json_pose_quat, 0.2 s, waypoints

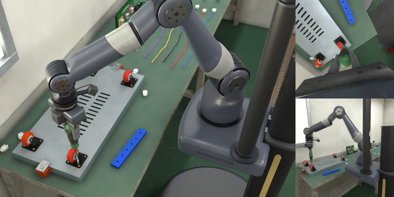R 440 353 177, 0 0 -100, -94 34 0, 31. Base. Camera -57 944 1049, 27 -66 -70, -92 -39 0
{"arm": {"position": [0.440, 0.353, 0.177], "rotation": [0.001, -0.572, 0.820, -0.001], "gripper": 0.031}, "base": [0.000, 0.000, 0.000]}

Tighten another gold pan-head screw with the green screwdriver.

{"arm": {"position": [0.438, 0.354, 0.175], "rotation": [0.001, -0.134, 0.991, 0.000], "gripper": 0.021}}
